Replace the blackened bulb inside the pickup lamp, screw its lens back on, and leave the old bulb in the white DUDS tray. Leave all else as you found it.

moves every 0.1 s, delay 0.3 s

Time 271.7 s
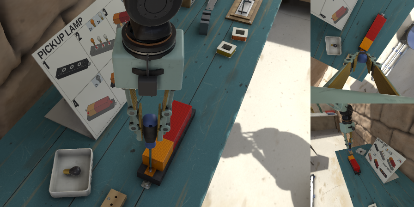C547 R499646367500600500600500503032e604515391

R500499500500459500500
R500499500500459500500
R500500500501460500500
R500500500501460500500
R500500499500460500500
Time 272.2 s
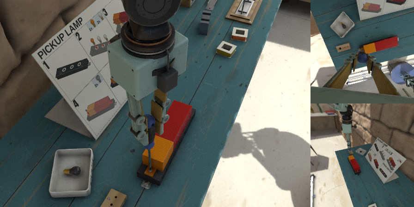C547 R498646367500600500570500572032e604515391

R500499499500459500500
R500500500500459500500
R500500500500459500500
R500500500500460500500
R500500500500460500500
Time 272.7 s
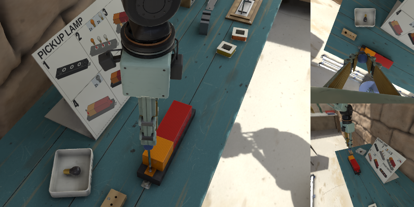C547 R498646366500600500501500600032e604516391

R500500500500460500500
R500499500500459500500
R500499499500459500500
R500500499500460500500
R500500500500460500500
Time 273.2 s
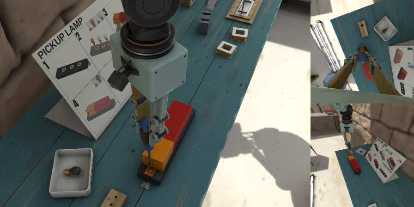C547 R498646366500600500431500573032e604516391

R500500500500460500500
R501499500500459500500
R501500500500459500500
R500500500500461500500
R500503500500477500500
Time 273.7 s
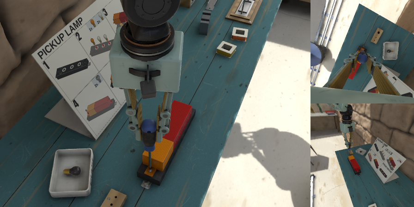C547 R498646366500600500400500505032e604516391

R500506500500497500500
R500505500500517501500
R500502500500532500500
R500502500500539500500
R499502500500540500500
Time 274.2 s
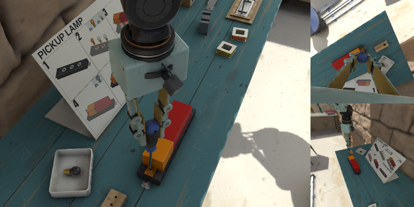C547 R498647366500600500410500457032e604516391

R500502500500541500500
R500502501500541500500
R500502501500541500500
R500502501500541500500
R500502500500541500500
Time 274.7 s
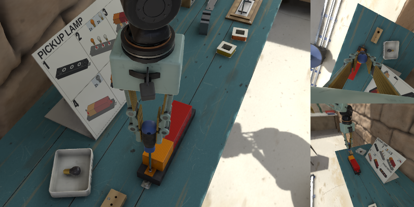C547 R498647366500600500403500523032e604516391

R500502500500540500500
R500502501500541500500
R500502501500541500500
R500502501500541500500
R501502500500541500500
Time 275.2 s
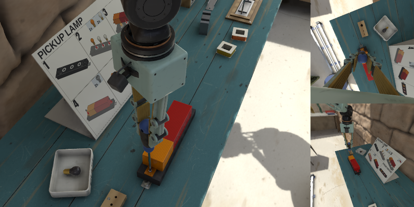C547 R498647366500600500445500583032e604516391

R500502500500540499500
R500502500500540499500
R500502500500541500500
R501502501500541500500
R501502500500541500500
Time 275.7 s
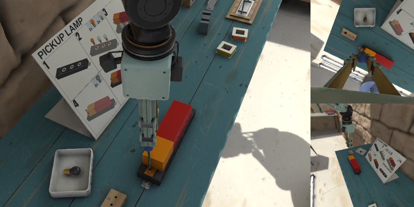C547 R498647366500600500517500599032e604516391

R500502500500541499500
R500502500500541499500
R501502500500540500500
R501502500500540500500
R501502500500541500500
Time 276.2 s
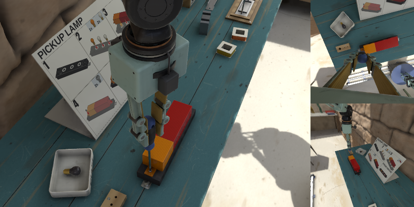C547 R498647366500600500580500560032e604516391

R500502500499541499500
R500502500499540500500
R500502500499540500500
R500502499500540499500
R500502500500541500500
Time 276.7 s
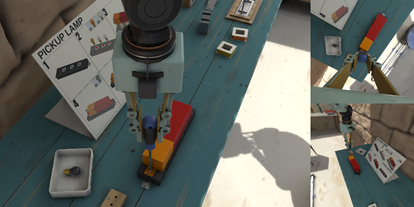C547 R498647366500600500599500488032e604516391

R500502500499541500500
R500502500499540500500
R499502500499530500500
hold
R500502500500503501500
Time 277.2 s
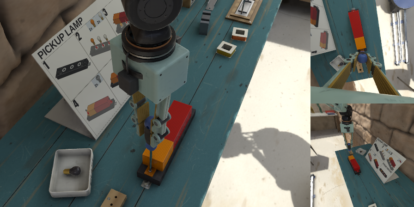C547 R499647366500600500564500423032e604516391

hold
hold
hold
R500499500
R500497500500497500500
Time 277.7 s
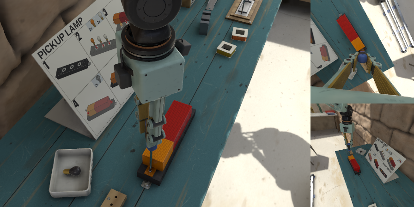C547 R499647366500600500541500409032e604516391

R500496500500483500500
R500497500500467500500
R500499500500460500500
R500500500500460500500
R500500500500460500500
R499500501500460500500
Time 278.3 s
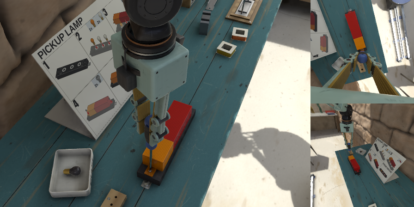C547 R499646366500600500569500427032e604515391

R499499501500459500500
R500499500500459500500
R500500500500460500500
R500500500500460500500
R500500500500460500500
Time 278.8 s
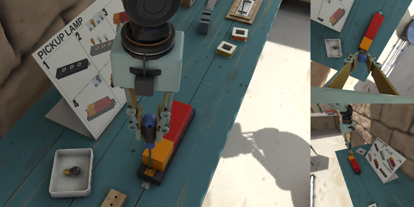C547 R498646367500600500600500495032e604515391

R500499500500459500500
R500499500501459500500
R500500500501460500500
R500500499500460500500
R500500499500459500500
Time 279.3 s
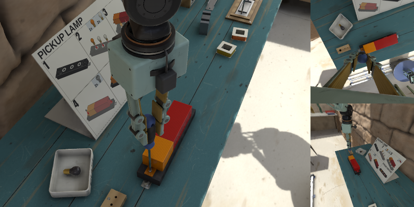C547 R498646367500600500575500566032e604515391

R500500500500460500500
R500500500500460500500
R500500500500460500500
R500500500500459500500
R500499500500459500500
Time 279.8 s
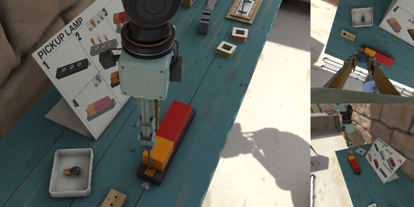C547 R498646366500600500509500600032e604515391

R500499500500459500500
R500500499500459500500
R500500499500460500500
R500500500500460500500
R500499500500460500500
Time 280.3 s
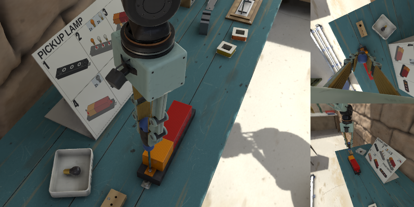C547 R498646366500600500437500578032e604516391

R500500500500460500500
R501500500500459500500
R501500500500459500500
R500499500500459501500
R500500500500461501500
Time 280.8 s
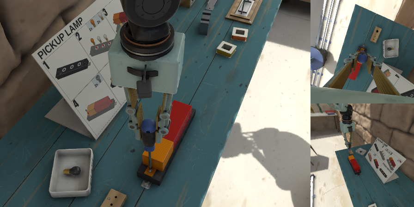C547 R498646366500600500401500513032e604516391

R500502500500477500500
R500505500500497500500
R500506500500518500500
R500503500500533500500
R500502500500540500500
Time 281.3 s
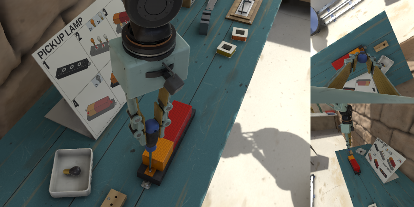C547 R498647366500600500410500456032e604515391

R500502500500541500500
R500502500500541500500
R500502500500541500500
R500502501500541500500
R500502501500542500500
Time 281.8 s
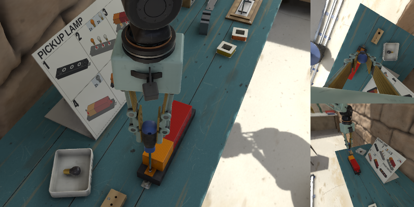C547 R498647366500600500402500517032e604516391

R500502501500542499500
R499502500500542499500
R500502500500542500500
R501502500500541500500
R500502500500540500500
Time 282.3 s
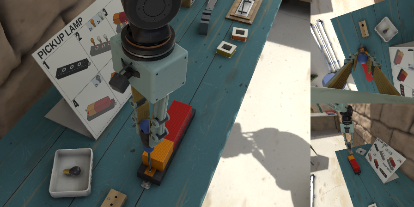C547 R498648366500600500442500581032e604516391

R500502500500541500500
R500502500500542500500
R500502500500542500500
R500502501500542500500
R500502500500542500500
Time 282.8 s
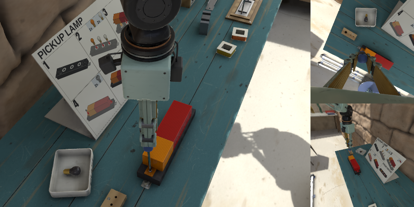C547 R498648366500600500514500599032e604516391

R501502500500541500500
R500502500500541500500
R500502500499541500500
R500502500499541500500
R500502500500541500500
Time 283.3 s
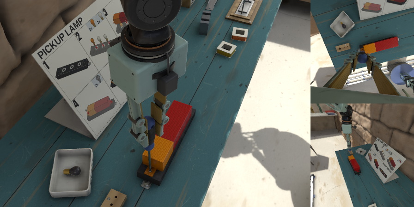C547 R498648366500600500580500561032e604516391

R500502500500542500500
R501502500500542500500
R500502500499542500500
R500502500499541500500
R500502500500541500500
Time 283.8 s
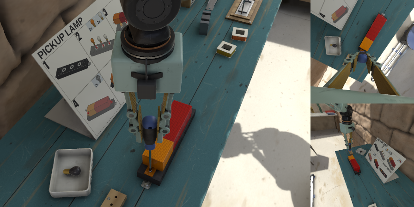C547 R498648366500600501599500487032e604517391

R500502500500541500500
R500502500500541501500
R500502500500534500500
R500502500500518500500
hold
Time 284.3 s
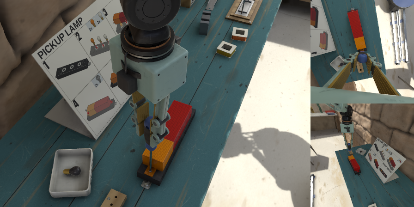C547 R498648366500600500563500422032e604517391

hold
hold
R500499500
R501497500500497500500
R500496500500483500500
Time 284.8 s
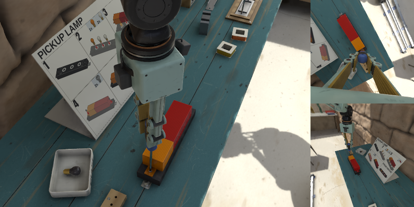C547 R498648366500600500543500410032e604516391

R500497500500468500500
R500499500500460500500
R500500500500459500500
R500499500500460500500
R499500500500460500500
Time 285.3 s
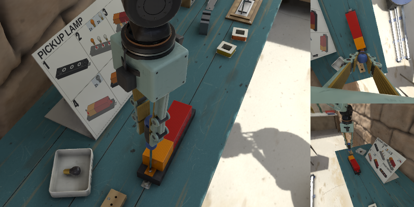C547 R499647366500600500570500428032e604516391

R500500501500460500500
R500500501500460500500
R500500500500460500500
R499499500500459500500
R500500500500459500500
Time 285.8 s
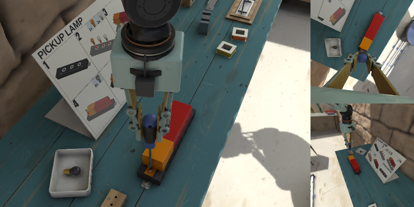C547 R498647367500600500600500496032e604516391

R500500500500460500500
R500500500500460500500
R500499500500460500500
R500500500500459500500
R500500499500459500500
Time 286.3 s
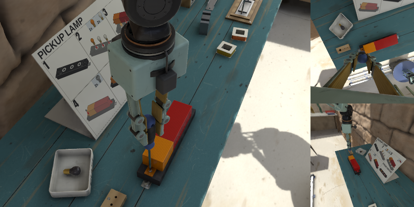C547 R498647367500600500575500567032e604516391

R500500499500460500500
R500499500501460500500
R500499500500460500500
R500500500500459500500
R500500500500459500500
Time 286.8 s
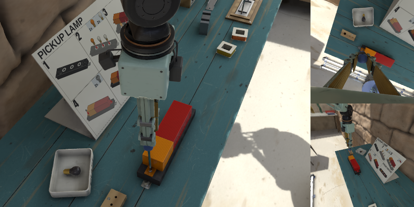C547 R498647366500600500508500600032e604516391

R500500499500460500500
R500500500500460500500
R500500500500459500500
R500499500500459500500
R500499500500460500500
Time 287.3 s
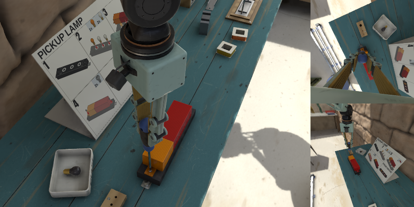C547 R498647366500600500437500577032e604516391

R500500500500460500500
R500500500500459500500
R500500500500459500500
R501499500500460500500
R501500500500461500500
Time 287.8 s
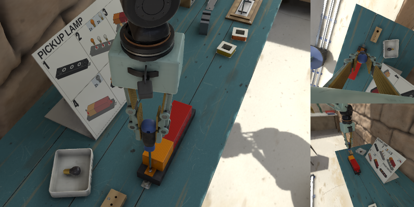C547 R498646366500600500401500511032e604516391

R500502500500476501500
R500506500500497500500
R500505500500518500500
R500503500500532500500
R500502500500539500500
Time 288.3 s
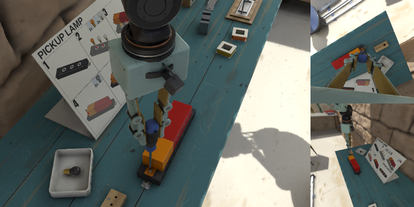C547 R498647366500600500411500454032e604516391

R500502500500541500500
R500502500500541500500
R500502500500540500500
R500502500500540500500
R500502500500541500500
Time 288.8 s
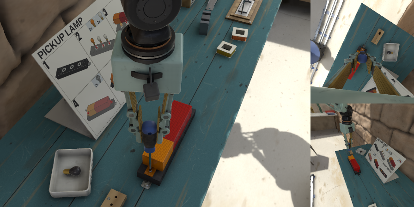C547 R498648366500600500401500515032e604516391

R500502500500541500500
R500502501500541500500
R500502501500541500500
R500502501500540500500
R500502500500540500500
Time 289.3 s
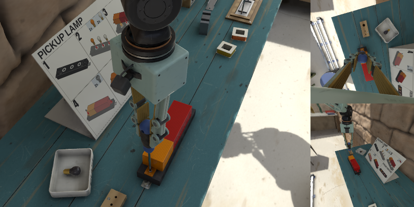C547 R498648366500600500438500579032e604516391

R500502500500541500500
R500502500500541500500
R500502500500541500500
R500502500500540500500
R501502500500540500500
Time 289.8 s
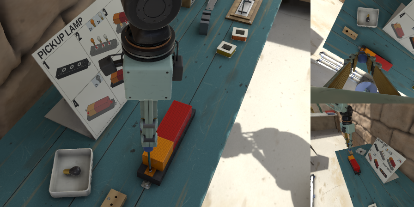C547 R498648366500600500516500599032e604516391

R500502500500540500500
R500502500500541500500
R500502500500541500500
R500502500500541500500
R500502500499541500500
